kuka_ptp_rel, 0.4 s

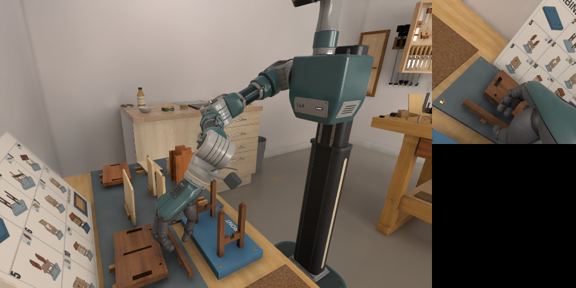R joints 66 3 -79 67 31 -73 68, 648 121 48, 0 0 -100, 100 -1 0, 21, tips 15 29 124, 23 65 125, 6 65 125, -10 40 66, -21 39 60. Torso joints 683. Base. Camera 788 511 418, -49 -81 -32, -86 52 2

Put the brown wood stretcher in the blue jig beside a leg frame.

PTP_REL {A1 -0.76, A2 -0.48, A3 -1.57, A4 -1.89, A5 -0.25, A6 2.07, A7 0.83}
GRIP(21.8)
